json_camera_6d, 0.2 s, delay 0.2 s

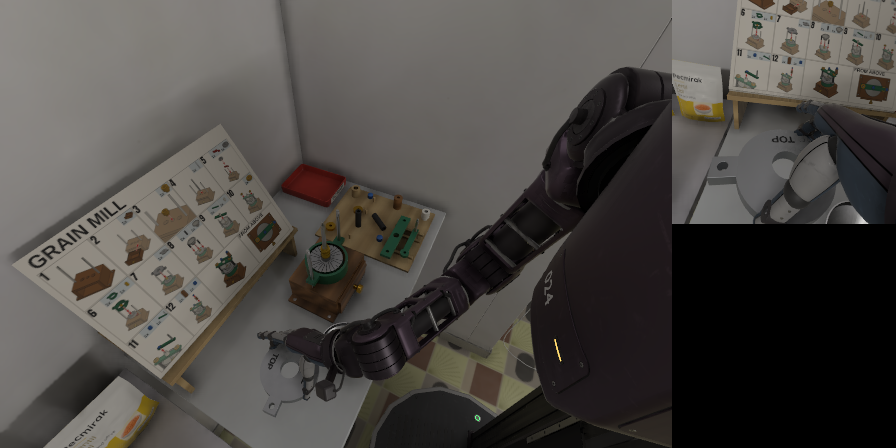R -87 258 571, -42 79 44, -65 -60 46, 81, tips 7 -11 102, 22 116 86, 2 92 107, -13 94 101, -18 32 46. Base. Camera 742, -4 -67 -74
{"arm": {"position": [-0.087, 0.258, 0.571], "rotation": [-0.627, 0.096, -0.773, -0.655, -0.602, 0.457], "gripper": 0.081, "thumb": [0.007, -0.011, 0.102], "index": [0.022, 0.116, 0.086], "middle": [0.002, 0.092, 0.107], "ring": [-0.013, 0.094, 0.101], "little": [-0.018, 0.032, 0.046]}, "base": [0.000, 0.000, 0.000]}

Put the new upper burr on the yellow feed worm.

{"arm": {"position": [-0.086, 0.130, 0.573], "rotation": [-0.544, 0.110, -0.832, -0.667, -0.659, 0.349], "gripper": 0.080, "thumb": [0.004, 0.022, 0.104], "index": [0.021, 0.116, 0.087], "middle": [0.003, 0.075, 0.108], "ring": [-0.010, 0.076, 0.105], "little": [-0.017, 0.031, 0.046]}, "base": [0.000, 0.000, 0.000]}
